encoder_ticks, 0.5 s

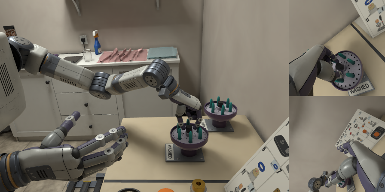R joints -2 21 16 138 -125 45 -97, 491 -212 323, 47 87 15, 88 -47 -6, 96, tips 15 -12 123, 21 106 124, 4 106 125, -13 107 122, -28 104 102. L joints 56 13 -43 77 21 -84 39, 700 98 117, 0 1 -100, -100 -4 0, 12, tips 15 -27 124, 16 -66 125, 6 -44 74, -10 -40 66, -21 -39 59. Torso joints 637. Camera 628 -562 543, -10 90 -42, 99 8 -7
2031,2287,2228,3618,622,2566,941,96,15,-12,123,21,106,124,4,106,125,-13,107,122,-28,104,102,2685,2198,1560,2921,2286,1091,2488,12,15,-27,124,16,-66,125,6,-44,74,-10,-40,66,-21,-39,59,637

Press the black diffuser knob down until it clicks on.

2030,2287,2228,3617,622,2565,941,96,15,-12,123,21,106,124,4,106,125,-13,107,122,-28,104,102,2685,2198,1560,2921,2286,1091,2488,0,16,-41,121,17,-52,122,6,-44,71,-10,-40,63,-20,-39,56,637
